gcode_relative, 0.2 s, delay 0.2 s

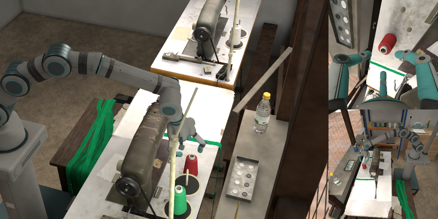R 210 -741 154, 22 -25 -94, 23 95 -20, 76, tips 0 -48 179, 41 24 179, -41 24 179. Camera -1024 -1015 1454, 72 22 -66, 31 -95 1

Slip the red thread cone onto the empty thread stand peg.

G91 G1 X-1.9 Y-1.1 Z-25.3 A-0.5 B0.0 C-0.3 S76.1
